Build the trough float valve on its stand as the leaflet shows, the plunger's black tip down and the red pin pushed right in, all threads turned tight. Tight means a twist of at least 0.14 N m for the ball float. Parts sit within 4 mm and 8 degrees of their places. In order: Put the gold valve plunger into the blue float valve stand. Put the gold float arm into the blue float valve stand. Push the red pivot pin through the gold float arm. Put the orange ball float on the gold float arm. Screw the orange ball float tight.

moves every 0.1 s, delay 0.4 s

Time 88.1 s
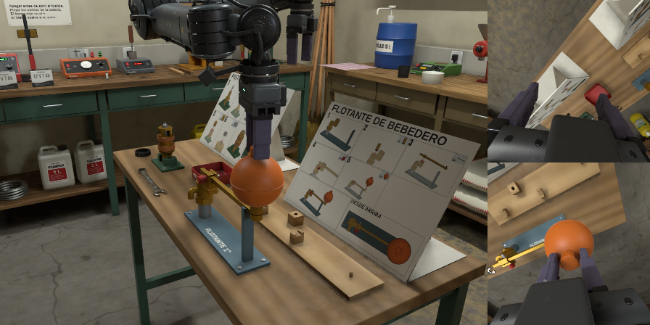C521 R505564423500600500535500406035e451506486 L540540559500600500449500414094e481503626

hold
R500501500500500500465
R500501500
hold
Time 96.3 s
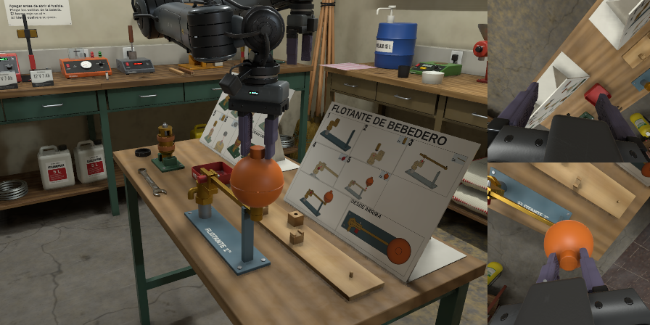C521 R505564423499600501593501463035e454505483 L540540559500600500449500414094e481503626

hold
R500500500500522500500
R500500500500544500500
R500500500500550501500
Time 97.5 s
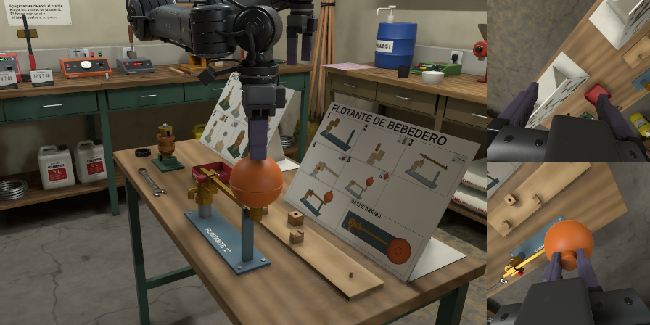C521 R505564423500600500498500400026e449507489 L540541559500600500449500414094e481503626

R500500501501550500500
R501500501501551500500
R501500500501551500500
R500500500501550501500
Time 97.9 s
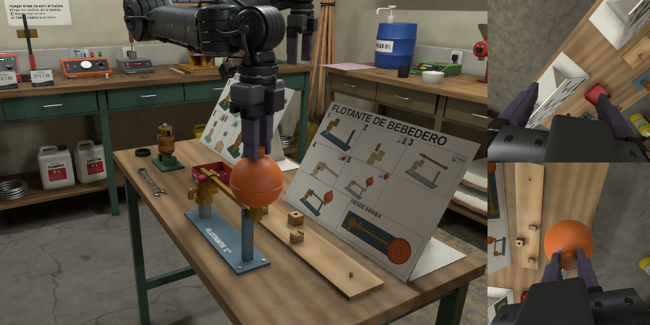C521 R505564423500600501436500423026e446507490 L540540559500600500449500414094e481503626

R500500500501550501500
R500500500500551500500
R500500500500551500500
R500500500500550500500
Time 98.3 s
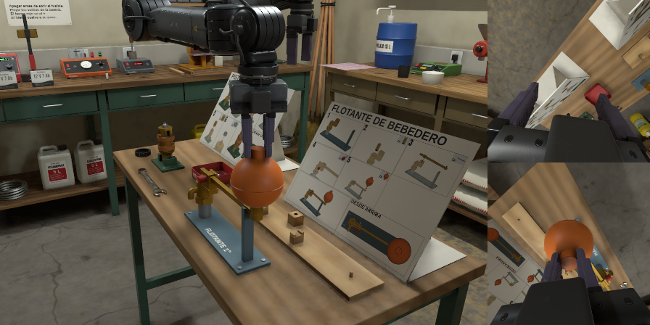C521 R505564423501600501400501500026e445507491 L540541559500600500449500414094e481503626

R500500500500550501500
R500500500501551500500
R500500500501551500500
R500500500501550501500
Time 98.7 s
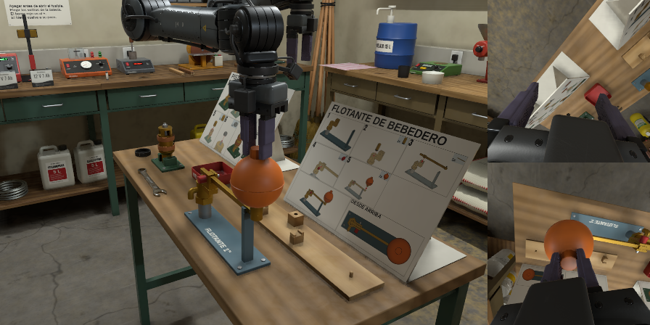C521 R505564423501600500429500570026e445507489 L540541559500600500449500414094e481503626

R500500500501550501500
R500500500500550500500
R500500500500549500500
R501500499501541500500
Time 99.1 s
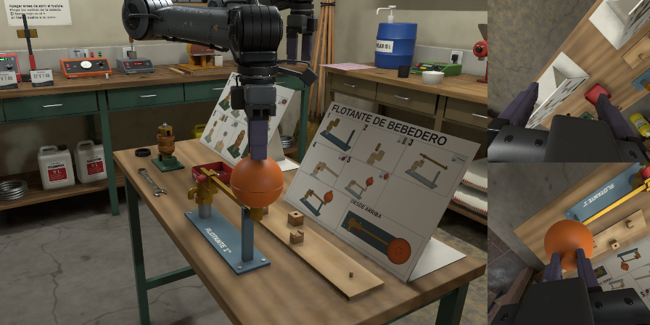C521 R505565423500600500499500600026e447507487 L540541559500600500449500414094e481503626

R501500499501532500500e505498497
R500500500500527500500
R500500500500527500500e501499499
R500500500501528501500
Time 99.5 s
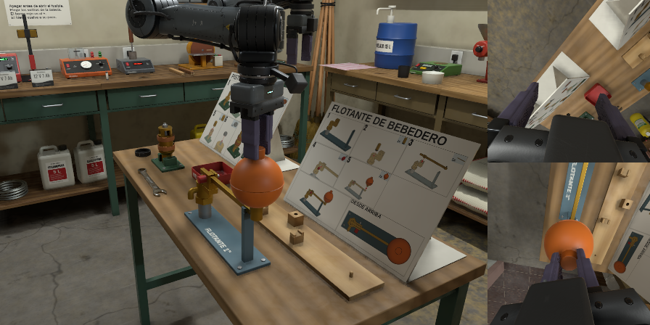C521 R505565423500600500567500574026e450506483 L540541559500600500449500414094e481503626

R500500500500526500500
R501500501500517500500
hold
R500500500
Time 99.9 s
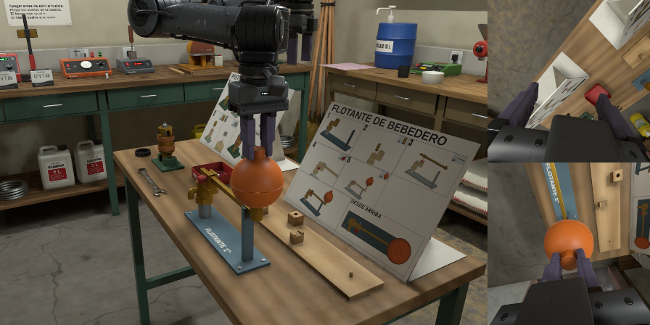C521 R505565423500600500592500540026e451505482 L540541559500600500449500414094e481503626

hold
R500500500500501500524
hold
hold
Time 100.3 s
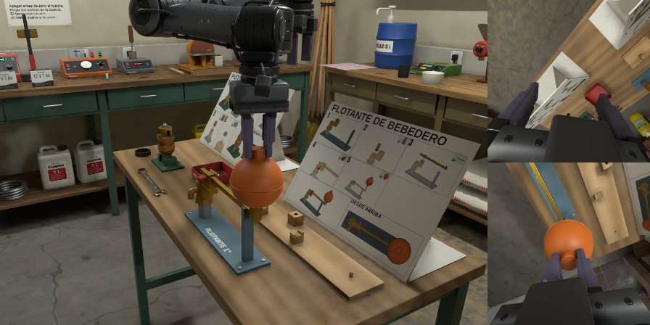C521 R505565423499600500598501522026e452505481 L540541559500600500449500414094e481503626

hold
hold
hold
hold
R500496500e494501499
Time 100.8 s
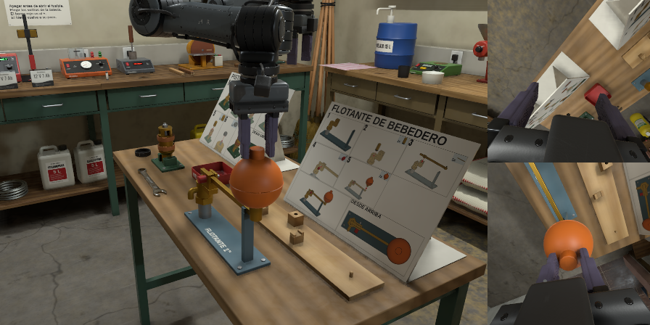C521 R505565423499600500598501521043e453505481 L540540559500600500449500414094e481503626

R500490500e487500493
R500480499e479499484
R500472499e476496475
R500468499
R500469500
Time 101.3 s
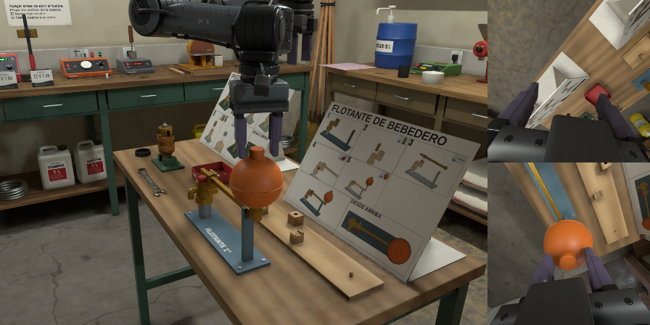C521 R505564423500600500598500521050e452505480 L540540559500600500449500414094e481503626

R500478501
R499487501
R500494500
hold
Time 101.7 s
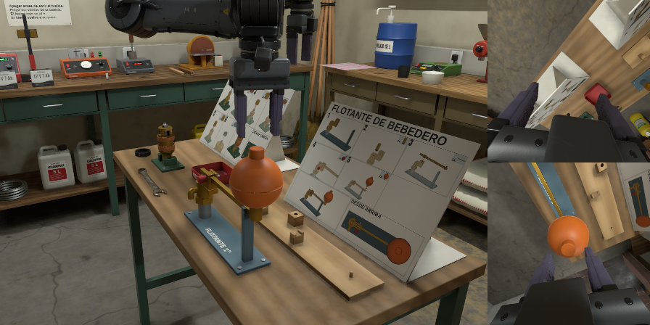C521 R505553423499600500598501521050e442503470 L540540559500600500449500414094e481503626

R500500500
hold
R500500500
hold
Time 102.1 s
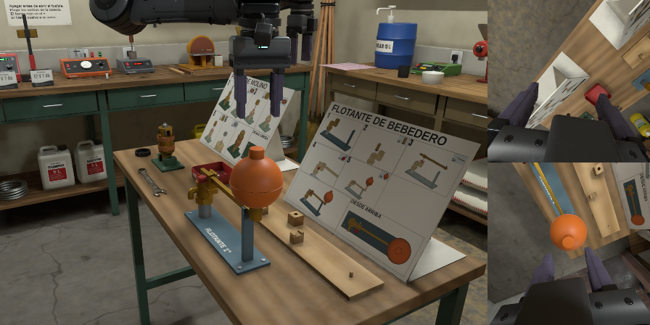C521 R505546423499600500598501521050e438501465 L540541559500600500449500414094e481503626

hold
hold
hold
hold
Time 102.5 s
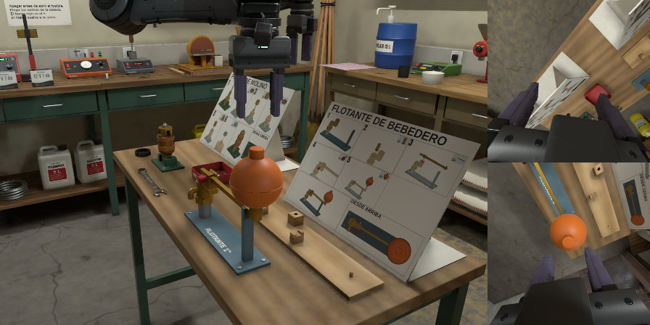C521 R505546423499600500598501521050e438501465 L540541559500600500449500414094e481503626

hold
hold
hold
hold
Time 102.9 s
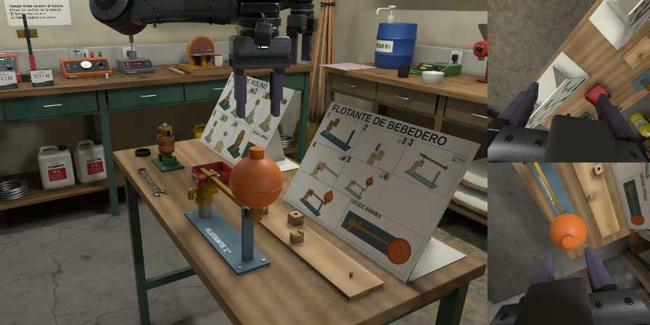C521 R505546423499600500598501521050e438501465 L540540559500600500449500414094e481503626

done
